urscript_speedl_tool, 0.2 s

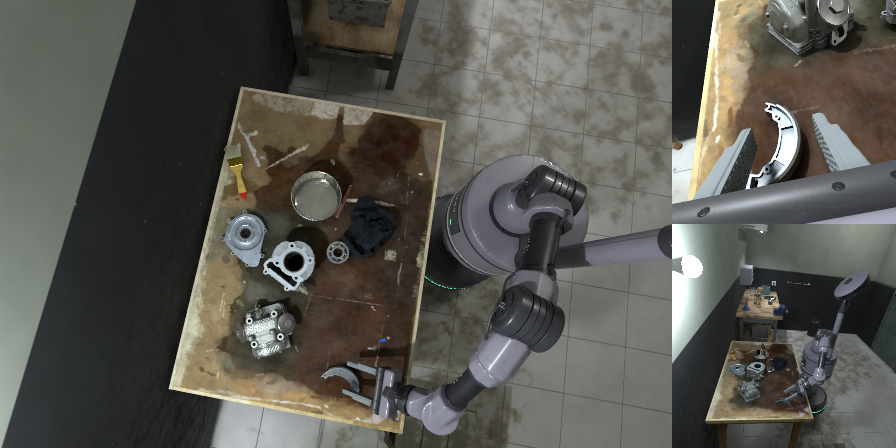R 39 1099 -241, -75 64 14, 17 0 98, 61. Camera 1164, 0 99 17, 100 0 0

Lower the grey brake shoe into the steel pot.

speedl(in_tool([-0.024, 0.003, 0.114, -0.03, 0.04, 0.03]), a=5)
rq_move(125)
